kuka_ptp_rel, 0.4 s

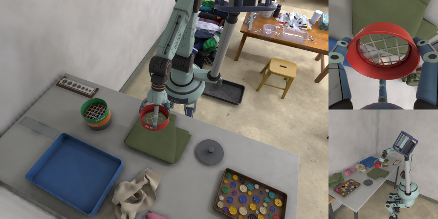R joints 9 -16 120 6 41 -87, 404 -53 170, 39 -3 -92, 25 97 7, 134, tips 0 -78 147, 66 35 147, -64 35 147. Torso joints 104. Base. Camera 901 114 968, -56 -14 -82, -23 97 0

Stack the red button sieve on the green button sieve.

PTP_REL {A1 13.75, A2 3.13, A3 -3.93, A4 4.54, A5 1.66, A6 -5.97}
GRIP(119.5)
SET_index({index_x 0.8, index_y -1.1, index_z 0.1})
SET_middle({middle_x -0.9, middle_y -0.1, middle_z 0.0})
